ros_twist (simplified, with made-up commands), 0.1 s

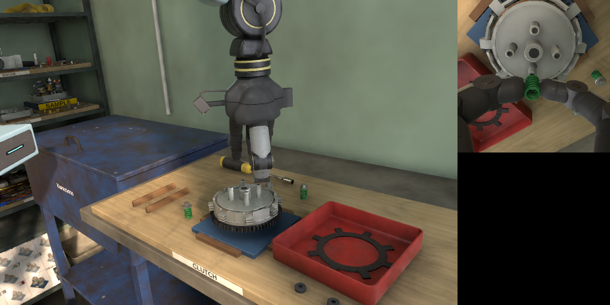R 726 4 123, 0 0 -100, -11 99 0, 12, tips 0 -20 158, 30 111 168, 0 15 160, -30 110 167. Camera 723 -590 371, -7 94 -32, 100 5 -7

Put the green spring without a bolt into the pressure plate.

twist: {linear: {x: 0.000, y: -0.001, z: -0.020}, angular: {x: -0.09, y: 0.03, z: 0.01}}
gripper: {position: 0.000}
thumb: {thumb_x: 0.000, thumb_y: 0.000, thumb_z: 0.000}
index: {index_x: 0.000, index_y: 0.000, index_z: 0.000}
middle: {middle_x: 0.000, middle_y: 0.000, middle_z: 0.000}
ring: {ring_x: 0.000, ring_y: 0.000, ring_z: 0.000}
